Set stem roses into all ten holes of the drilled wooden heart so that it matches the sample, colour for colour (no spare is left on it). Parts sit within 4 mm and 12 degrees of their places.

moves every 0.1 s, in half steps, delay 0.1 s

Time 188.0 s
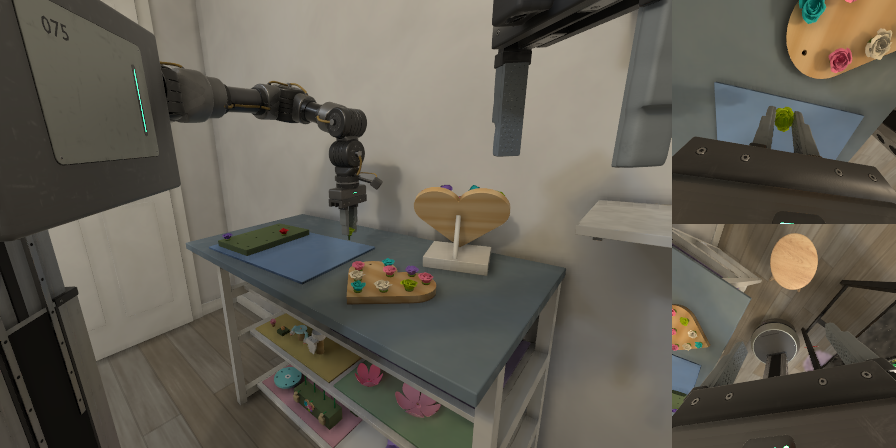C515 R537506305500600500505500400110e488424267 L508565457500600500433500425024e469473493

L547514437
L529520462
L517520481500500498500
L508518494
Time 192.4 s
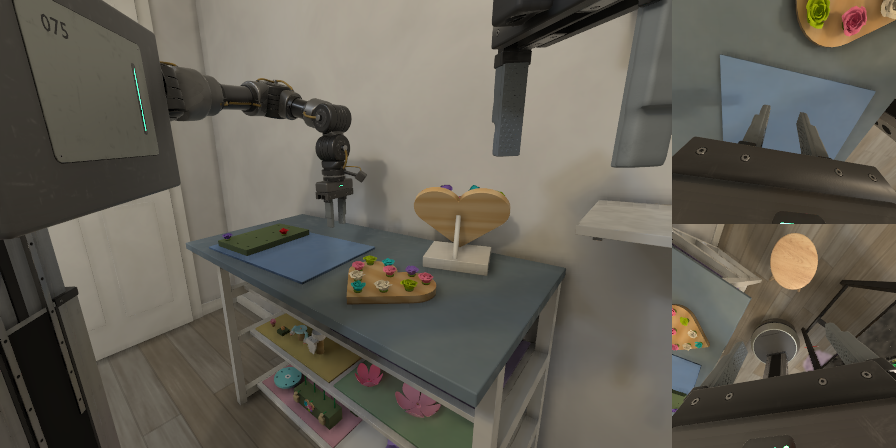C515 R537506305500600500504500400110e489424267 L496561471500600500433500426039e452469506

hold
hold
hold
hold
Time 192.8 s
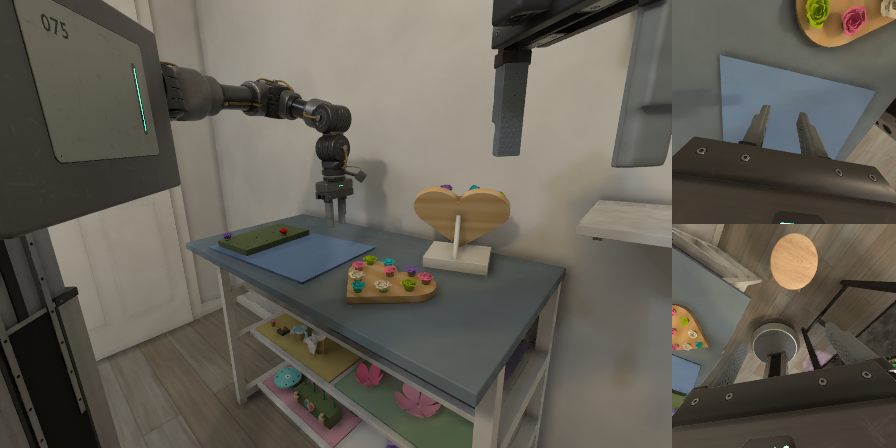C515 R537506305500600500504500400110e489424267 L496561471500600500433500426039e452469505

hold
hold
hold
hold
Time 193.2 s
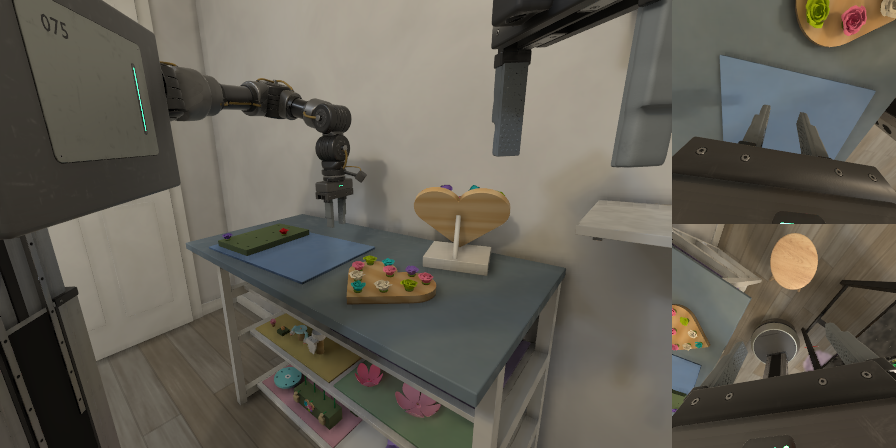C515 R537506305500600500504500400110e489424267 L496561471500600500433500426039e452469505

done
